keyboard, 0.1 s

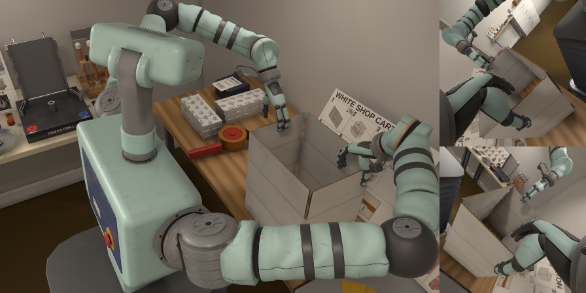R 326 680 721, 0 100 0, -49 0 87, 62, tips 13 2 105, 17 77 105, 3 77 105. L 153 680 939, 0 100 0, -49 0 87, 62, tips 13 -2 104, 17 -76 106, 4 -77 106. Base. Camera 997, 0 64 77, 100 0 0

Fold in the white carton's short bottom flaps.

R> f13 w6 L> d4 f13 s3
